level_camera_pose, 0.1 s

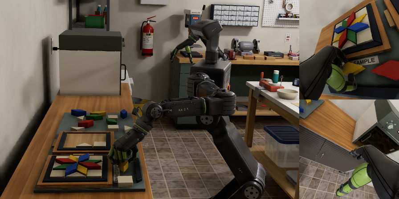R 209 354 2303, 1 100 0, -100 1 6, 96, tips 15 -12 123, 21 106 124, 4 106 125, -13 107 122, -28 104 102. L -73 581 1268, 0 100 0, 88 0 47, 18, tips 17 -24 106, 17 -69 108, 6 -44 66, -10 -40 59, -21 -40 54. Base. Camera 615, 1 25 97, 100 -4 0
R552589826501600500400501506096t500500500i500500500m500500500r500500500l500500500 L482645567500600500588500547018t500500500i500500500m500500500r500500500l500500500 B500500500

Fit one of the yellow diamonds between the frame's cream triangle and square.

L477640573500600500586500550003t501493498i501507498m500500498r500499499l500499499
